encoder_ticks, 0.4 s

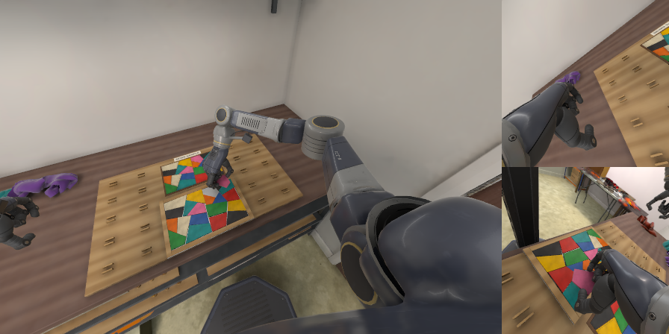R joints 16 82 -93 52 124 -91 -84, 485 -49 905, -17 -10 -98, -53 85 0, 24, tips 16 20 106, 16 74 107, 6 44 71, -10 40 64, -22 39 58. L joints 96 97 -87 110 80 -57 30, 432 422 1007, 0 -1 -100, -98 -20 0, 31, tips 16 -15 108, 16 -79 108, 6 -43 74, -10 -40 66, -22 -39 59. Torso joints 561. Base. Camera 107 -24 1419, 61 -22 -76, -34 -94 0
2229,2984,988,2635,3457,1018,1088,24,16,20,106,16,74,107,6,44,71,-10,40,64,-22,39,58,3145,3151,1056,3297,2959,1401,2393,31,16,-15,108,16,-79,108,6,-43,74,-10,-40,66,-22,-39,59,561,0,0,2048

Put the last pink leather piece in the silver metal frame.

2230,2984,988,2634,3457,1018,1086,23,16,20,106,17,74,107,6,44,72,-10,40,63,-21,39,58,3142,3152,1056,3298,2958,1400,2396,31,15,-15,108,16,-79,108,6,-43,74,-10,-40,66,-21,-39,59,561,0,0,2114
